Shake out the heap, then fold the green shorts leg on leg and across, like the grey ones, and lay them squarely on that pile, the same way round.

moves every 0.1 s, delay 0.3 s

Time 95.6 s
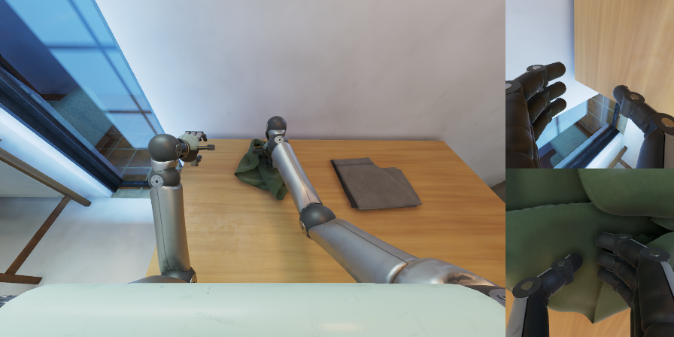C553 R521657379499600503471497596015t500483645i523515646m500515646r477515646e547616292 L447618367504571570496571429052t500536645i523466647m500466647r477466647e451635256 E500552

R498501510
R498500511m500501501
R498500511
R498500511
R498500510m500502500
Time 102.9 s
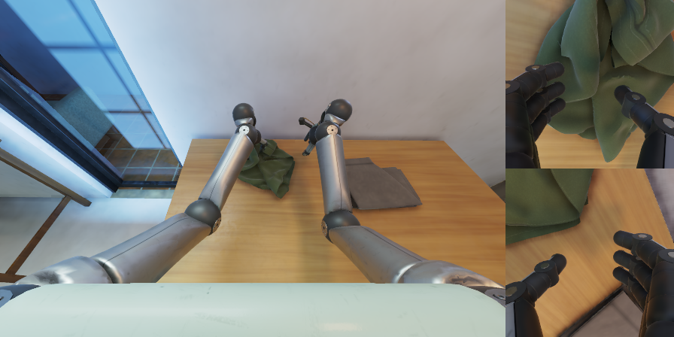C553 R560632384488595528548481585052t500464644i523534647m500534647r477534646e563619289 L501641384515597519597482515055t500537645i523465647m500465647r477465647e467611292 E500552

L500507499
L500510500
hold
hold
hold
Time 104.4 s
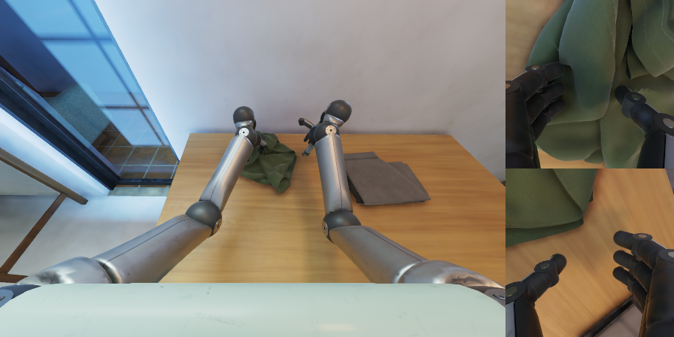C553 R560633384488595528548481585052t500464644i523534647m500534647r477534646e563618289 L501644385515597519597482515055t500537645i523465647m500465647r477465647e467610292 E500552

hold
hold
hold
hold
Lt500497500i500503500m500503500r500503500
Lt500495500i500505500m500505500r500505500
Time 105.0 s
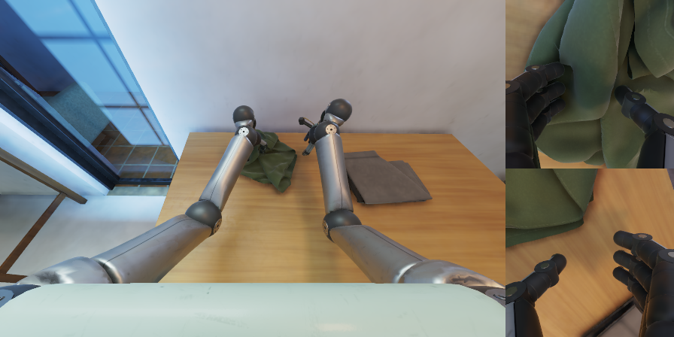C553 R560632384488595528548481585052t500464644i523534647m500534647r477534646e564619289 L501643385515597519597482515055t500537645i523465647m500465647r477465647e467611292 E500552

hold
Lt500495500i500505500m500505500r500505500
Lt500495500i500505500m500505500r500505500
Lt500495500i500505500m500505500r500505500
Lt500495500i500505500m500505500r500505500
Lt500495500i500505500m500505500r500505500
Lt500495500i500505500m500505500r500505500
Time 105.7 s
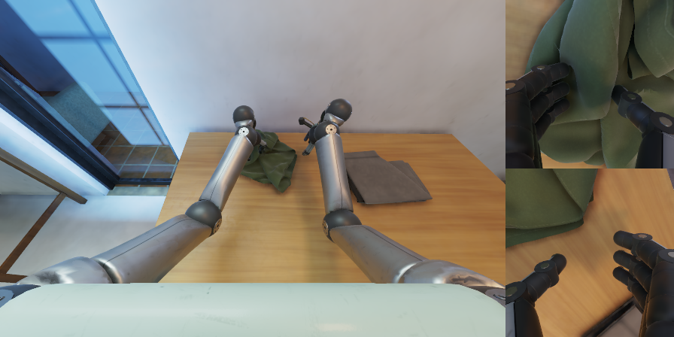C553 R560632384488595528548481585052t500464644i523534647m500534647r477534646e564619290 L501643385515597519597482515045t500533645i523470647m500470647r477470647e467611292 E500552

Lt500495500i500505500m500505500r500505500
Lt500495500i500505500m500505500r500505500
Lt500495500i500505500m500505500r500505500
Lt500495500i500505500m500505500r500505500
Lt500495500i500505500m500505500r500505500
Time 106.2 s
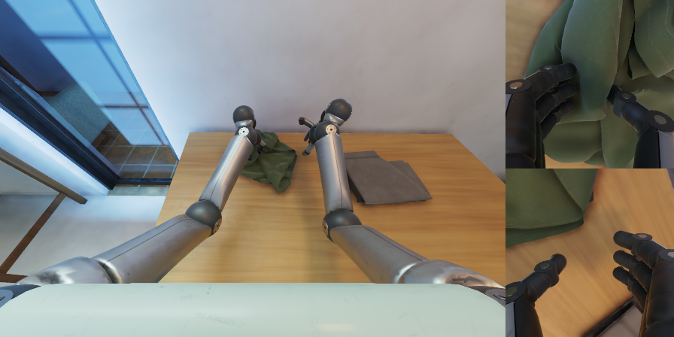C553 R560632384488595528548481585052t500464644i523534647m500534647r477534646e564619290 L501643385515597519597482515030t500525645i523477647m500478647r477478647e467611292 E500552

Lt500495500i500505500m500505500r500505500
Lt500495500i500506500m500505500r500505500
Lt500495500i500506500m500505500r500505500
Lt500495500i500506500m500505500r500506500
Lt500495500i500506500m500505500r500506500
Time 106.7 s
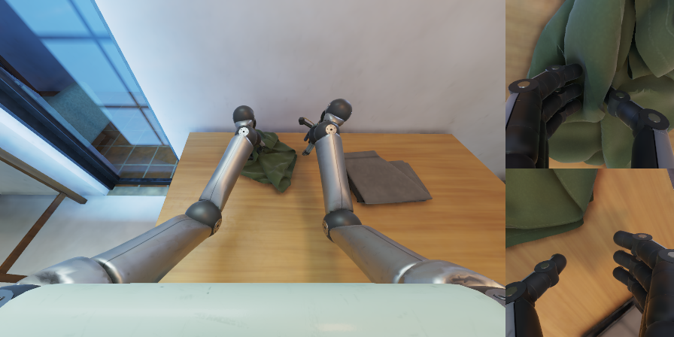C553 R560632384488595528548481585052t500464644i523534647m500534647r477534646e564619290 L501643385515597519597482515016t500519645i523484647m500485647r477484647e467611292 E500552

Lt500495500i500506500m500505500r500506500
Lt500494500i500506500m500505500r500506500
Lt500494500i500507500m500506500r500506500
Lt500494499i500507499m500507499r500506499
Lt500498499m500508499r500505499
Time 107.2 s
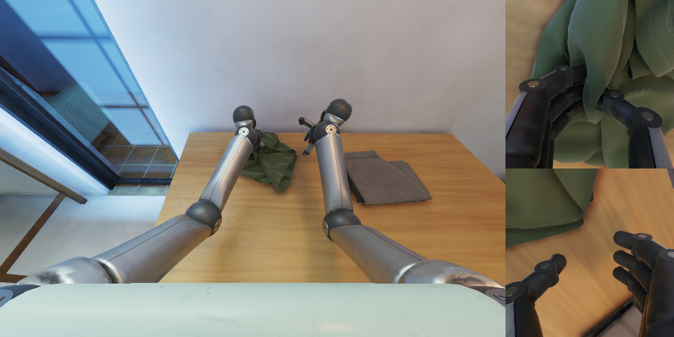C553 R560632384488595528548481585052t500464644i523534647m500534647r477534646e564619290 L501643385515597519597482515004t500513645i523492647m500491647r477492647e467611292 E500552

Lt500487494i500507497m500509496r500506497
Lt500477488i500511494m500514493r500510495
Lt500469482i500514492m500518491r500514493
Lm500519491
hold
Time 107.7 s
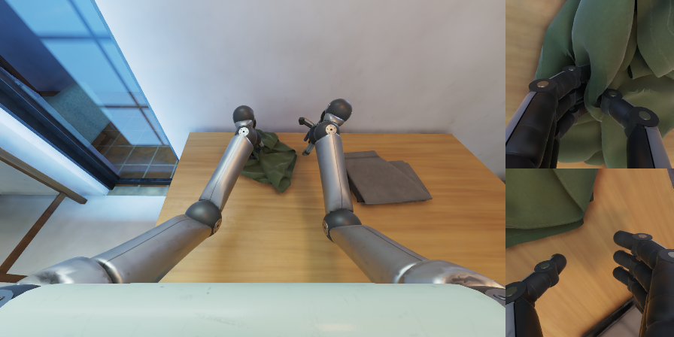C553 R560632384488595528548481585052t500464644i523534647m500534647r477534646e564619290 L501643385515597519597482515001t500512646i523499647m500493649r477498647e467611292 E500552

Lr500505497
hold
Li500505497
Lm500522490
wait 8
L495488499501503501500
L490477498503505502500
L488473498504506502500
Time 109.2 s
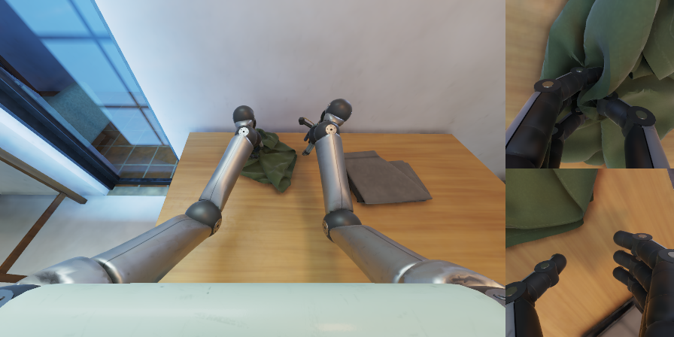C553 R560632384488595528548481585052t500464644i523534647m500534647r477534646e564619290 L501643385515597519597482515000t500507645i523507642m500489649r477507642e467611292 E500552

L487476498503506502500
L486478498503505502500
L485481497503506502500
L483484497503508503500
L482486497504509504500
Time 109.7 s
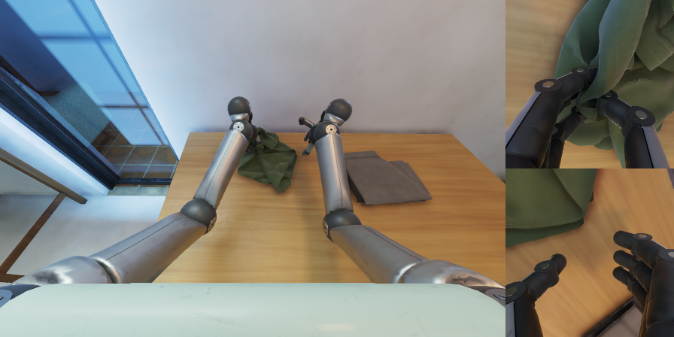C553 R560632384488595528548481585052t500464644i523534647m500534647r477534646e564619290 L496633384513597522599485506000t500506644i523508642m500488649r477508642e463611293 E500552

L481487497504510505500t500476485
L480487496504511506500
L478487495504510506500
L476488495504510506500
L475490495503510506500
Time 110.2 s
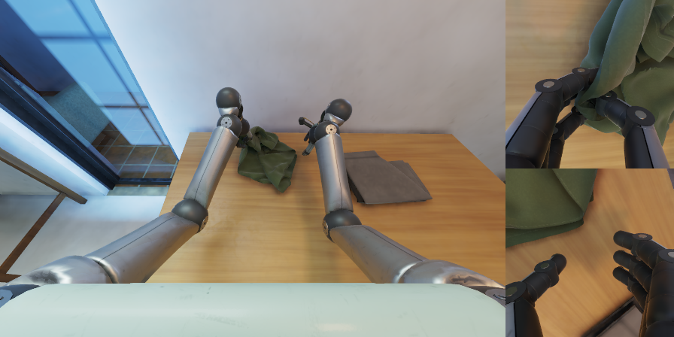C553 R560632384488595528548481585052t500464644i523534647m500534647r477534646e564619289 L488624383511596527599491492000t500505644i523509641m500488649r477508642e456613294 E500552

L474492495503510506500
L472493494504511505500
L471494493504511505500
L470495493504510506500i500503499
L471497494504509506500
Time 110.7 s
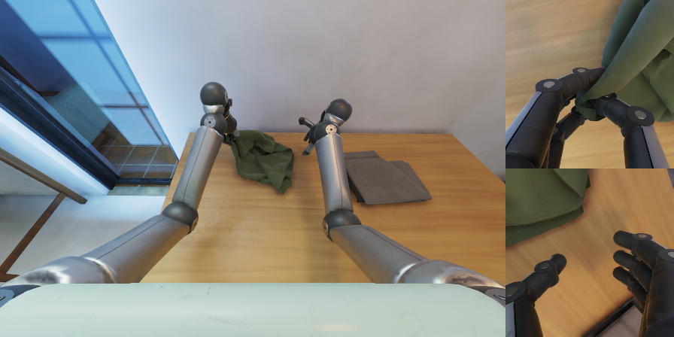C553 R560632384488595528548481585052t500464644i523534647m500534647r477534646e564619289 L476618381505595531596503473000t500504644i523509641m500487649r477508642e449615293 E500552

R500500499 L481499496502506504500
L494500498
hold
hold
hold
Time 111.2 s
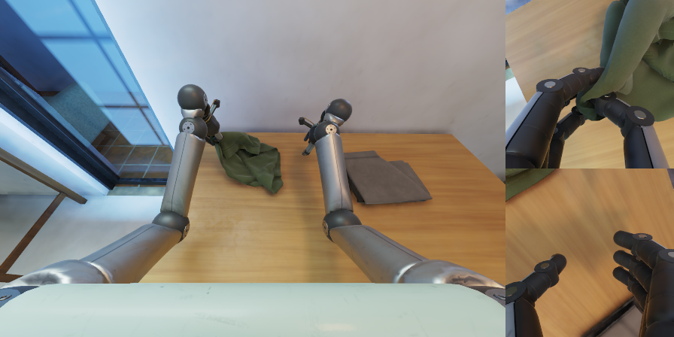C553 R560632384488595528548481585052t500464644i523534647m500534647r477534646e564619290 L460615378502593537588516456000t500504644i523509642m500487649r477508642e443619289 E500552

hold
hold
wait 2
R487501502499501501500t500502500i500498500m500497500r500498500
R474501505498501503500t500504500m500498500
R469501507497501503500t500501500i500499500m500499500r500499500
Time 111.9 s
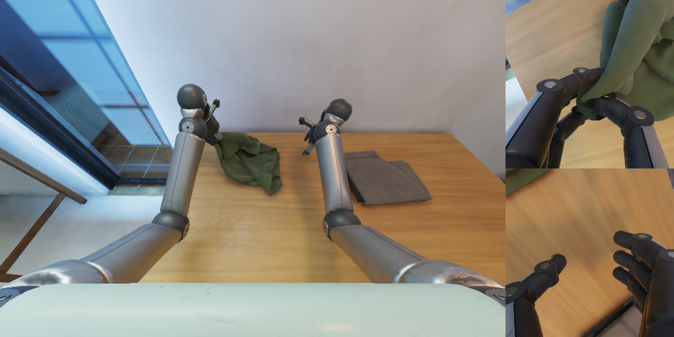C553 R560632384488595528548480585052t500464644i523534647m500534647r477534646e564619290 L460615378502593537588516455000t500504644i523509642m500487649r477508642e443618289 E500552

R469502507497502503500t500502500i500499500m500499500r500499500
R470501506498502504500t500507499i500496499m500496499r500496499
R470501506498501504500t500500501i500499500m500499500r500499500
R471501506498501504500
R470502506497501504500t500497501
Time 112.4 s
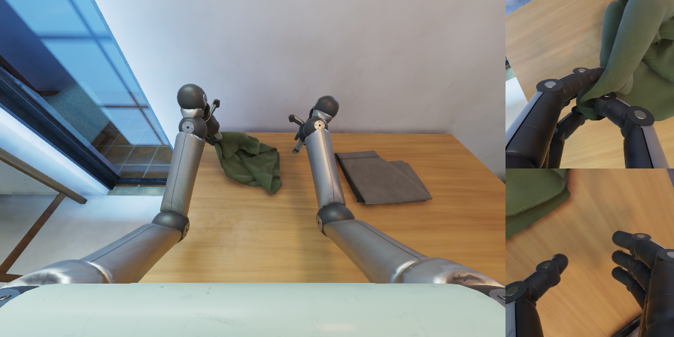C553 R548633387485596525551486585049t500466645i523533647m500533647r477533646e558616293 L460615378502593537588516456000t500504644i523509642m500487649r477508642e443618289 E500552

R470502506497501504500
R470501506498501503500
R471501506498501503500
R472502505498501504500
R483501503499501503500
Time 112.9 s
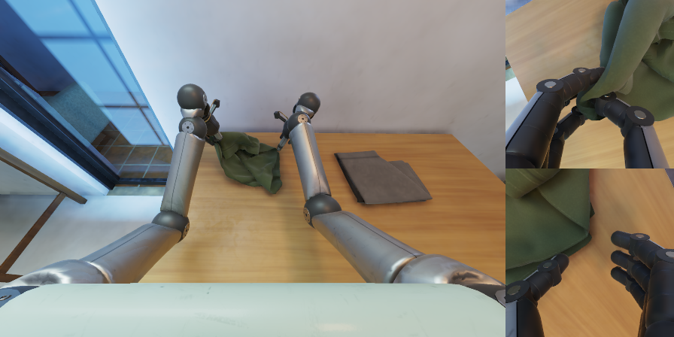C553 R532633390478596520553495584047t500467645i523531646m500531647r477532646e549610297 L460615378502593537588516456000t500504644i523509642m500487649r477508642e443618289 E500552

R495500500
hold
R501500499500500500500
hold
hold
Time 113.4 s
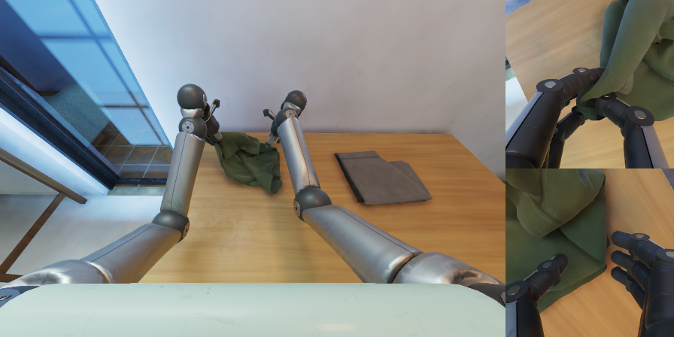C553 R521634393474595517555500584047t500467645i523531646m500531647r477532646e542606300 L460615378502593537588516456000t500504644i523509642m500487649r477508642e443618289 E500552

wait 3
R501500498
hold
R501501499
hold
hold
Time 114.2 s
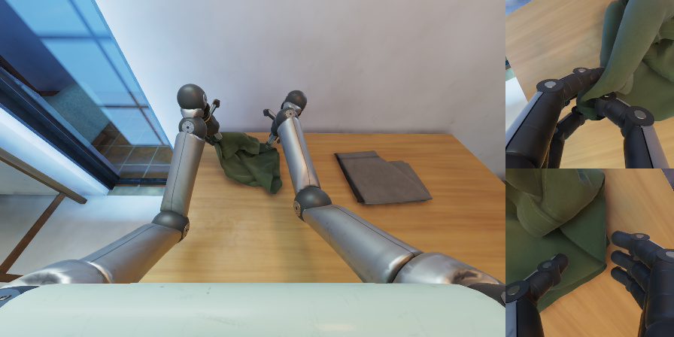C553 R521633393474595517555500584047t500467645i523531646m500531647r477532646e542606300 L460615378502593537588516456000t500504644i523509642m500487649r477508642e443618289 E500552

R496503502t500504499i500497500m500497500r500497500
R493507505t500506499i500495500m500495500r500496500
R492510507t500505500r500496500
R493510506t500501500i500499500m500499500r500500501
R494511503t500505499i500498500m500497500r500497500
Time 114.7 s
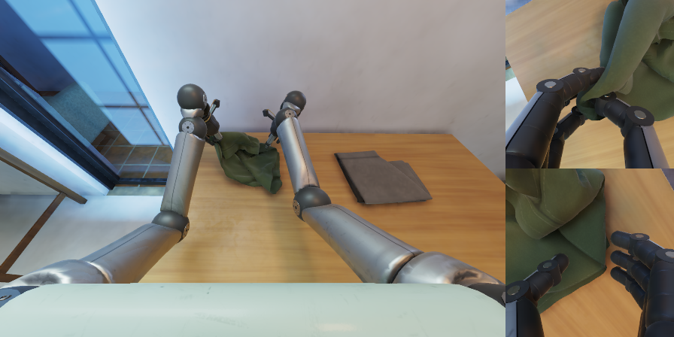C553 R520634393474595517555500584046t500467645i523531646m500531647r477531646e541606300 L460615378502593537588516456000t500504644i523509642m500487649r477508642e443618289 E500552

R496511502t500501500i500499500m500499500r500499500
R498512501t500502500
R499512500t500506499i500496499m500497499r500497499
R500513499t500500501i500499500m500499500r500499500
R500513499r500499500
